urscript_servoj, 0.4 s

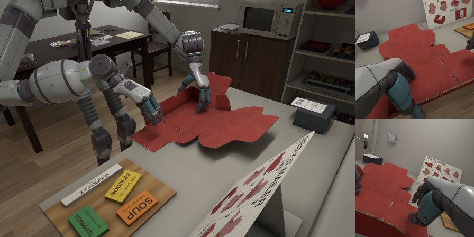R joints 39 47 -39 123 12 -63 64, 663 -167 78, 30 20 -93, 95 -8 29, 31, tips 22 32 154, 30 83 154, 6 83 154. L joints 48 33 -39 111 40 -83 54, 642 74 37, -23 -30 -92, -97 1 24, 96, tips 21 5 152, 30 -115 155, 6 -108 152. Torso joints 515. Base. Camera 1247 -659 565, -57 61 -54, 74 67 -2
servoj([0.6852, 0.8203, -0.6814, 2.1541, 0.2070, -1.1044, 1.1151]) # right
rq_move(189) # right
set_thumb([0.022, 0.032, 0.154]) # right
set_index([0.030, 0.083, 0.154]) # right
set_middle([0.006, 0.083, 0.154]) # right
servoj([0.8364, 0.5781, -0.6772, 1.9381, 0.6923, -1.4553, 0.9345]) # left
rq_move(49) # left
set_thumb([0.021, 0.005, 0.152]) # left
set_index([0.030, -0.115, 0.155]) # left
set_middle([0.006, -0.108, 0.152]) # left
set_torso([0.515])
set_base([0.000, 0.000, 0.0000])

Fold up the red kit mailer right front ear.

servoj([0.5434, 0.8859, -0.6686, 2.2802, 0.0665, -1.0109, 1.1749]) # right
rq_move(200) # right
set_thumb([0.022, 0.035, 0.152]) # right
set_index([0.030, 0.080, 0.154]) # right
set_middle([0.006, 0.081, 0.154]) # right
servoj([0.8385, 0.5692, -0.6795, 1.9084, 0.7154, -1.4608, 0.9273]) # left
rq_move(56) # left
set_thumb([0.022, 0.000, 0.153]) # left
set_index([0.030, -0.114, 0.155]) # left
set_middle([0.005, -0.111, 0.154]) # left
